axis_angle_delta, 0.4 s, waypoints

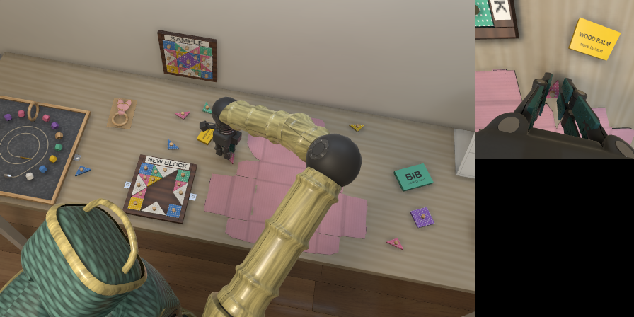R 698 87 842, 0 0 -100, 100 4 0, 21. Base. Camera 22 -312 2251, 42 22 -88, 51 -86 3

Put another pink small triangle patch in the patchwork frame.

position: 0.2 -0.1 -1.3; rotation: 0.00 -0.06 -1.00 0.5; gripper: 0.6
base: 0.0 0.0 0.0
